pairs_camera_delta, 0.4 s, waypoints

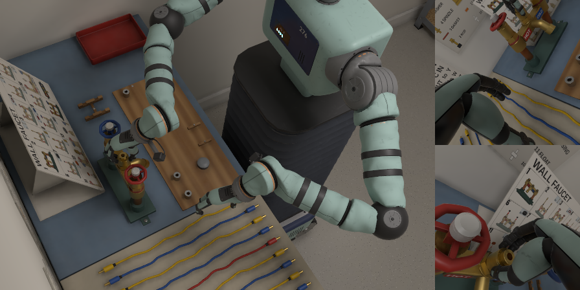R -245 34 1464, -9 51 86, -100 -4 -8, 25, tips 12 20 105, 20 57 105, 5 59 105. L -1 158 1430, -9 50 86, 98 -11 17, 71, tips 13 2 105, 20 -81 105, 5 -81 105. Base. Camera 1458, 9 -51 -86

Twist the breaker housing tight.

R: position x=+1 y=-1 z=+1 rotation rx=-0.2 ry=+0.0 rz=+0.7 grip=+8 thumb thumb_x=+2 thumb_y=-5 thumb_z=-1 index index_x=+0 index_y=+6 index_z=+0 middle middle_x=-1 middle_y=+5 middle_z=+0 | L: position x=+0 y=-1 z=+0 rotation rx=-0.1 ry=+0.0 rz=+0.0 grip=+1 index index_x=+0 index_y=+0 index_z=+0 middle middle_x=+0 middle_y=+1 middle_z=+0 | base forward=+0 left=+0 turn_left=+0.0
